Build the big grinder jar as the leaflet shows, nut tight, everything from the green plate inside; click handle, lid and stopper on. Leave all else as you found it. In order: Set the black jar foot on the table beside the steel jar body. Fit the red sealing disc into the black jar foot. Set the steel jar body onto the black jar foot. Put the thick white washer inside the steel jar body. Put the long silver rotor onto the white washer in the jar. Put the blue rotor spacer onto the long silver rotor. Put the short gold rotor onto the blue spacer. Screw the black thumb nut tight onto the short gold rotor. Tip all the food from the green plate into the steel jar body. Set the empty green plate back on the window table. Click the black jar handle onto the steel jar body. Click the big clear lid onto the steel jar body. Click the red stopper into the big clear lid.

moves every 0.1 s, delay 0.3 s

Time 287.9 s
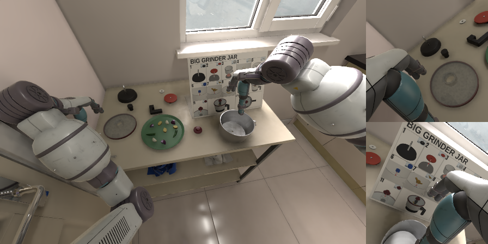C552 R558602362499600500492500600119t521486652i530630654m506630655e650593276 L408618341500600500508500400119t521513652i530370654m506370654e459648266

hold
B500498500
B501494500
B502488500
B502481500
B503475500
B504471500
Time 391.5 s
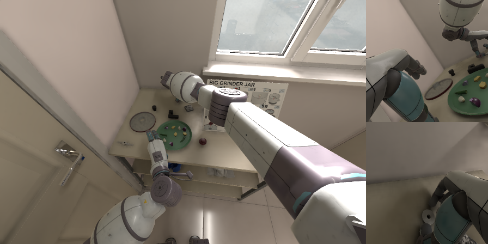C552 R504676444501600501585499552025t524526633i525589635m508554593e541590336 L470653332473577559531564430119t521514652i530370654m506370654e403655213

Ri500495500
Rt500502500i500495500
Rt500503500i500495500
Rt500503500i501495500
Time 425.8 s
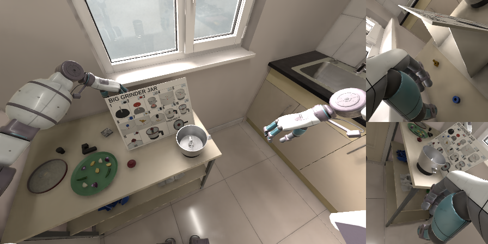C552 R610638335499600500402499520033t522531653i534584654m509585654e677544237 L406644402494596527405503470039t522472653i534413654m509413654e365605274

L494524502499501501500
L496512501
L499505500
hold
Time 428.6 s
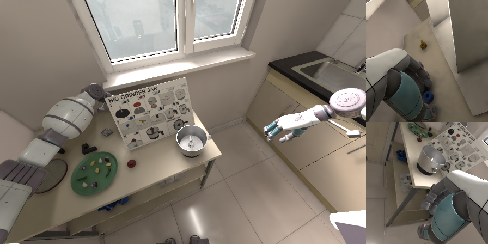C552 R610638335499600500402499520033t522531653i534584654m509585654e677544237 L412672404497600507415501447039t522472653i534413654m509413654e375615279

hold
hold
hold
Lt500497500i500501501m500503500
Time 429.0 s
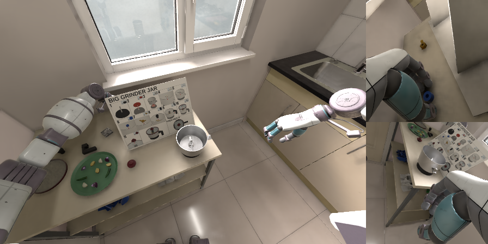C552 R610638335499600500402499520033t522531653i534584654m509585654e677544236 L412672403497600507415501447038t521471653i534413654m509413654e375615278

Lt500494500i500505501m500506500
Lt500491500i500508500m500509500
Lt500489500i500511500m500510500
Lt500489500i500511500m500511500
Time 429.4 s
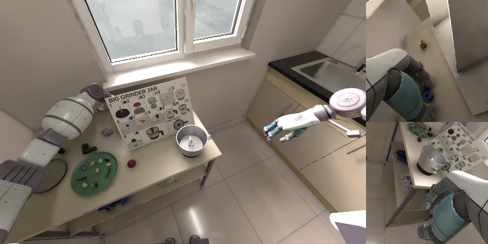C552 R610638335499600500402499520033t522531653i534584654m509585654e677544237 L412672403497600507415501447033t521468653i534414655m509416654e375615278

Lt500496500i500506500m500505500
Lt500501500i500505500m500500499
Lt500496498i499502499m500502498
Lt501491497i499504498m500504498
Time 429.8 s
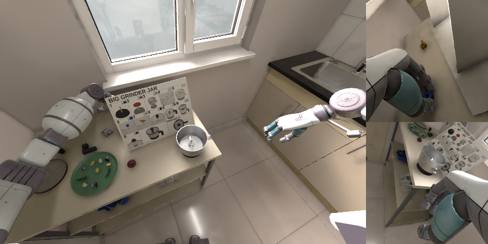C552 R610638335499600500402499520033t522531653i534584654m509585654e677544237 L412672403497600507415501447013t521459654i534426655m509425655e375615278

Lt501489497m500505498
Lt501492498m500504499
hold
hold
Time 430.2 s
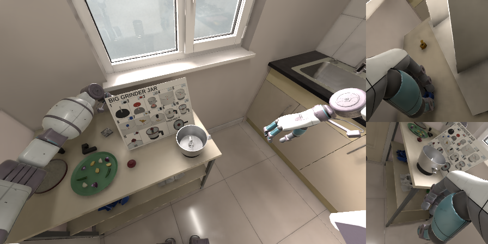C552 R610638335499600500402499520033t522531653i534584654m509585654e677544237 L412672403497600507415501447011t521458653i534427654m509426654e375615278

hold
L498492496500500499500
L495483492501500498500
L492471489501500498500
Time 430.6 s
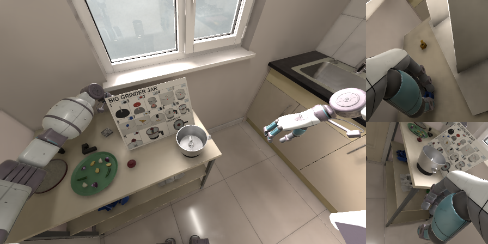C552 R610638335499600500402499520033t522531653i534584654m509585654e677544237 L412672403497600507415501447011t521458653i534427654m509426654e375615278

L493463486501500497500
L494452488501500496500
L496446489500501497500t500491498m500505498
L500440494500500497500t501490497i499504499m499506498
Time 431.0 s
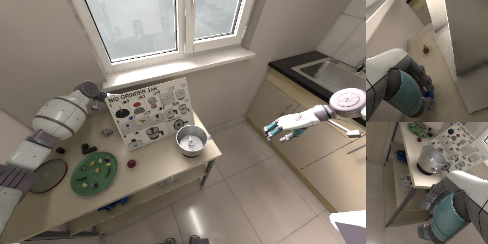C552 R610638335499600500402499520033t522531653i534584654m509585654e677544237 L409660399500600509415505447011t522458653i534427654m509426655e369612273

L504439498t501489497i499505499
L509439502499499498500e493479512
L513440505
L517442507499499499500t500491498m500505498
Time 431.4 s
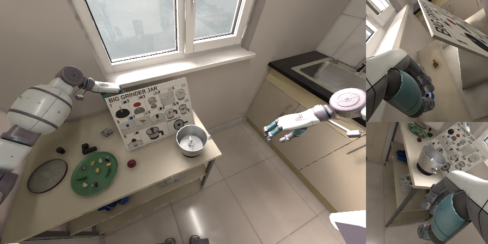C552 R610638335499600500402499520033t522531653i534584654m509585654e677544237 L409635396504599510416509447011t522457653i534427655m509426655e363605272

L521442507500498500500t500493498i500504499m500504498
L527444504499498500500
L532448499499497500500
L539457491499497501500i499503499
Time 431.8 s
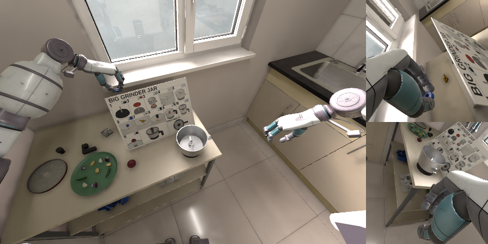C552 R610638335499600500402499520033t522531653i534584654m509585654e677544236 L417609398505599510417509445011t521458653i534427655m508426655e363596280

L546468482499497501500
L550483474499497500500t500491497m500505498
L551495470499497500500t500490497i499504498
L551505467499497500500t500488497i499505498m500506498
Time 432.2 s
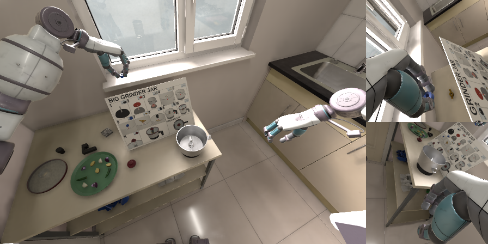C552 R610638335499600500402499520033t522531653i534584654m509585654e677544236 L433590394503600508419507441011t521458653i534428655m508426654e366591288

L551511467500498500500t500489497
L550516467500498500500e508513499
L549519468500498500500
L548521469500498500500
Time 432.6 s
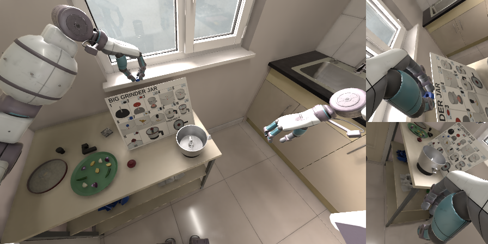C552 R610638335499600500402499520033t522531653i534584654m509585654e677544237 L456591380502600508422506438010t521458653i534428654m509426655e369595289

L548525469500498500500
L546527470500498500500
L545530470500498500500
L544532471500498501500
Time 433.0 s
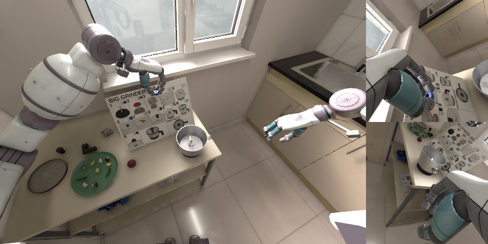C552 R610638335499600500402499520033t522531653i534584654m509585654e677544237 L477601367500600508424506435010t521458653i534428654m509426655e375602290

L543534472500498501500
L541538474499498501500
L539541475499498501500
L535543478500499501500
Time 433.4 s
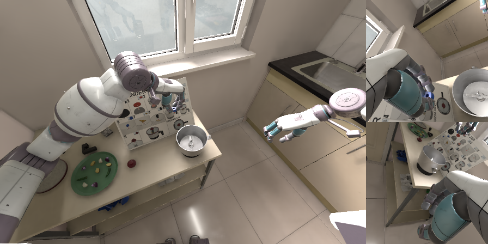C552 R610638335499600500402499520033t522531653i534584654m509585654e677544237 L496615355499600508427505432010t521458653i534428654m509426655e385613291

L529544481500499501500
L520543487500499501500
L511539492
L504531497500500500500
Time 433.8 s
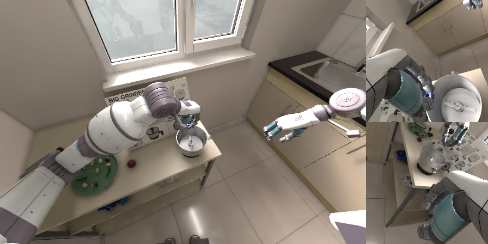C552 R610638335499600500402499520033t522531653i534584654m509585654e677544237 L511634345496600507428502430010t521457653i534428654m509427654e395625288

L500522499t501491498i499504499m500504498
L499512500t501493498i499503499
L500504500500500500500
hold
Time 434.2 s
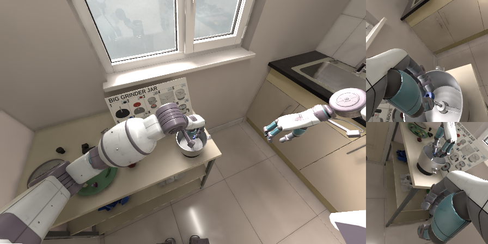C552 R610638335499600500402499520033t522531653i534584654m509585654e677544237 L514648343496600507429502430010t521457653i534428654m509427654e397630282

hold
hold
hold
L499501500
L498502501500500501500
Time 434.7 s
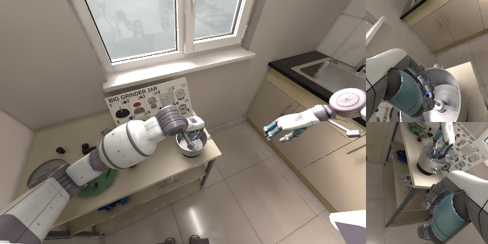C552 R610638335499600500402499520033t522531653i534584654m509585654e677544237 L514649343496600507429502430010t521458653i533428654m509427654e397631281

L498503501500500502500
L498503501
L499504501
L499504501
L500504501
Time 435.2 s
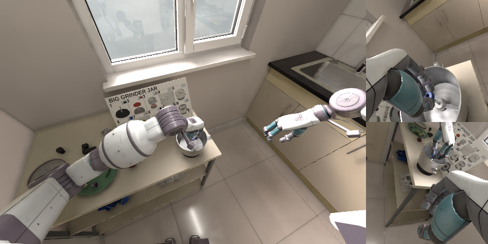C552 R610638335499600500402499520033t522531653i534584654m509585654e677544237 L514650344494600507429500430010t521458653i533428654m509427654e397631282

L500504502
L500506501t500491498
L500500500t500489497i499504499
L500500501m500505498
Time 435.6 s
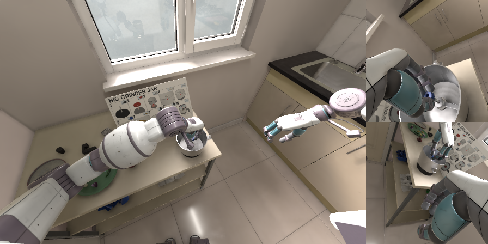C552 R610638335499600500402499520033t522531653i534584654m509585654e677544237 L514651344494600507429501430010t521458653i533427654m509427654e397631281

L500501502
Li499505498
hold
hold
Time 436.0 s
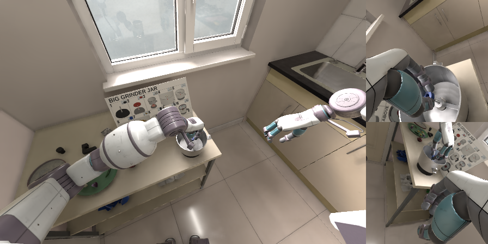C552 R610638335499600500402499520033t522531653i534584654m509585654e677544237 L514651344494600507429501430010t521457653i533427655m509427654e397631281

L499498501
L499495501
L500495501t501491497i500504499
Lt500493498i500503499m500504498
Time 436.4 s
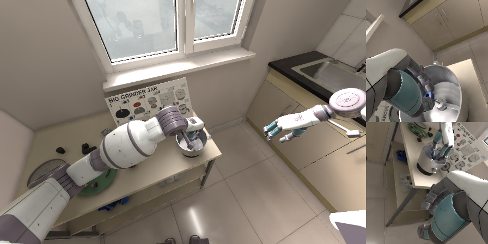C552 R610638335499600500402499520033t522531653i534584654m509585654e677544237 L514651344494600507429500430010t521457653i533427654m509427654e397631282

hold
hold
hold
hold
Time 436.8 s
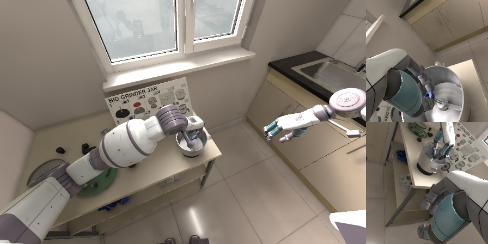C552 R610638335499600500402499520033t522531653i534584654m509585654e677544237 L513649345494600507429500430010t521457653i534427654m509427654e397630282

L501500499
hold
hold
hold
L499500500500500501500
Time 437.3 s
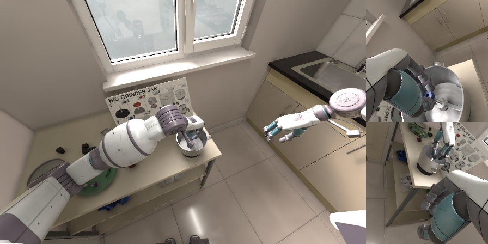C552 R610638335499600500402499520033t522531653i534584654m509585654e677544237 L514649344494600507429500430010t521457653i534427654m509427654e397630282

L499500499
L499500498499500501500
L499501497
L499502498500500501500
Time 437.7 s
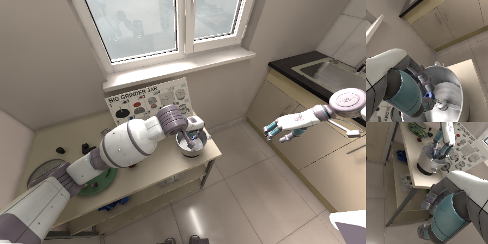C552 R610638335499600500402499520033t522531653i534584654m509585654e677544237 L513649344493600507429500430010t521457653i534427654m509427654e397630282

L499503499
L500503500
L500504502
L500505502t501493498
